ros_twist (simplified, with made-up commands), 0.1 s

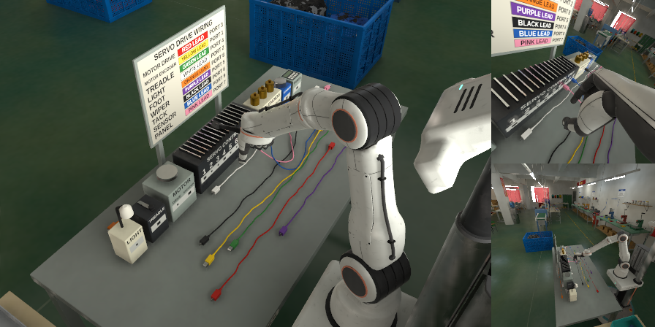R 587 -304 147, 24 -2 -97, 28 -95 9, 24, tips 21 34 177, 22 99 178, 9 61 105, -14 57 94, -30 55 85. Base. Camera -9 609 1095, 40 -62 -67, -84 -54 -1

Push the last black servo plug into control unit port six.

twist: {linear: {x: -0.019, y: 0.150, z: -0.027}, angular: {x: -0.03, y: 0.02, z: 0.71}}
gripper: {position: 0.024}
thumb: {thumb_x: 0.000, thumb_y: 0.000, thumb_z: 0.000}
index: {index_x: 0.000, index_y: 0.000, index_z: 0.000}
middle: {middle_x: 0.000, middle_y: 0.000, middle_z: 0.000}
ring: {ring_x: 0.000, ring_y: 0.000, ring_z: 0.000}
little: {little_x: 0.000, little_y: 0.000, little_z: 0.000}
cmd_vel: {linear: {x: 0.000, y: 0.000}, angular: {z: 0.00}}
